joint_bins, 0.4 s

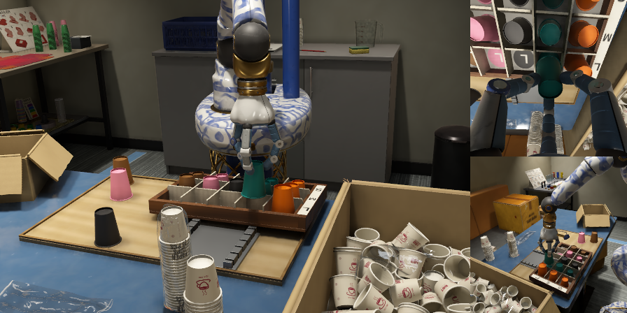R joints -14 30 -2 101 0 44 -39, 537 99 145, 8 -1 -100, 63 78 4, 34, tips 0 -22 146, 22 14 146, -23 14 146. Torso joints 500. Base. Camera 1575 227 546, -93 -15 -34, -14 99 -4

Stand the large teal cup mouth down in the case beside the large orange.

135 129 132 136 134 114 120 34 128 128 128 128 128 128 128 128 128 128 128 128 128
